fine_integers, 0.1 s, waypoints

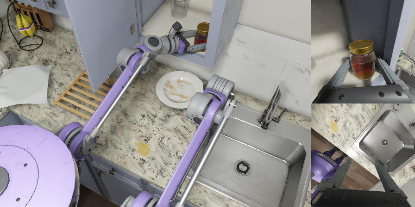R 465 -208 1242, 0 0 -100, 58 -81 0, 74. L 756 -48 1396, 81 -55 -21, -56 -83 0, 74. Camera -91 -309 2120, 52 30 -80, 48 -88 -2
46519,-20838,124210,-29900,-9616,17,7356,75586,-4822,139638,20985,-6465,16958,7422

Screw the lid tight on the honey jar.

46481,-20738,124215,-29900,-9617,16,7356,75515,-4778,139787,20950,-6462,16993,7923
